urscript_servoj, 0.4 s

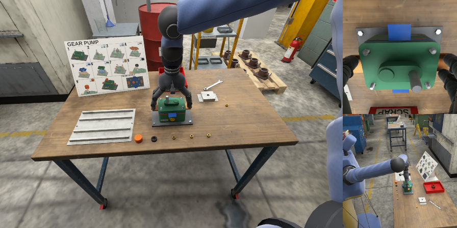R joints 118 33 -118 118 -69 12 95, 684 -141 92, 5 0 -100, 22 97 1, 146, tips 0 -84 177, 15 85 178, -15 83 178. Torso joints 648. Base. Head -12 45. Camera 136 -22 586, 69 -15 -71, -21 -98 0
servoj([2.0667, 0.5774, -2.0642, 2.0589, -1.1963, 0.2124, 1.6534])
rq_move(11)
set_thumb([0.000, -0.084, 0.177])
set_index([0.015, 0.085, 0.178])
set_middle([-0.015, 0.083, 0.178])
set_torso([0.648])
set_base([0.000, 0.000, 0.0000])
set_head([-0.2131, 0.7786])

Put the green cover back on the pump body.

servoj([2.0791, 0.5795, -2.0563, 2.0587, -1.2056, 0.2277, 1.6525])
rq_move(42)
set_thumb([0.000, -0.072, 0.177])
set_index([0.015, 0.072, 0.178])
set_middle([-0.015, 0.071, 0.178])
